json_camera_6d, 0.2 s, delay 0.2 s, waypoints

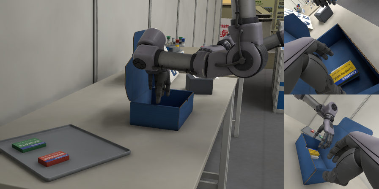R 243 -88 1511, -43 90 -9, -68 -38 -63, 31, tips 15 24 125, 23 70 126, 5 69 126, -13 69 122, -33 71 110. L 68 5 1335, -3 97 25, -28 23 -93, 89, tips 15 5 125, 25 -98 126, 5 -99 126, -15 -99 122, -38 -95 107. Base. Camera 1242, 3 -97 -24
{"right": {"position": [0.243, -0.088, 1.511], "rotation": [0.601, 0.208, -0.772, -0.676, -0.383, -0.630], "gripper": 0.031, "thumb": [0.015, 0.024, 0.125], "index": [0.023, 0.070, 0.126], "middle": [0.005, 0.069, 0.126], "ring": [-0.013, 0.069, 0.122], "little": [-0.033, 0.071, 0.110]}, "left": {"position": [0.068, 0.005, 1.335], "rotation": [0.961, 0.095, -0.260, -0.276, 0.234, -0.932], "gripper": 0.089, "thumb": [0.015, 0.005, 0.125], "index": [0.025, -0.098, 0.126], "middle": [0.005, -0.099, 0.126], "ring": [-0.015, -0.099, 0.122], "little": [-0.038, -0.095, 0.107]}, "base": [0.000, 0.000, 0.000]}

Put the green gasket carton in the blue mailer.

{"right": {"position": [0.242, -0.089, 1.509], "rotation": [0.601, 0.208, -0.772, -0.676, -0.383, -0.630], "gripper": 0.030, "thumb": [0.015, 0.024, 0.125], "index": [0.023, 0.070, 0.126], "middle": [0.005, 0.069, 0.126], "ring": [-0.013, 0.070, 0.122], "little": [-0.033, 0.071, 0.109]}, "left": {"position": [0.038, 0.016, 1.245], "rotation": [0.961, 0.104, -0.258, -0.276, 0.234, -0.932], "gripper": 0.090, "thumb": [0.015, 0.005, 0.124], "index": [0.025, -0.098, 0.126], "middle": [0.005, -0.099, 0.126], "ring": [-0.015, -0.099, 0.122], "little": [-0.039, -0.097, 0.106]}, "base": [0.000, -0.001, 0.001]}
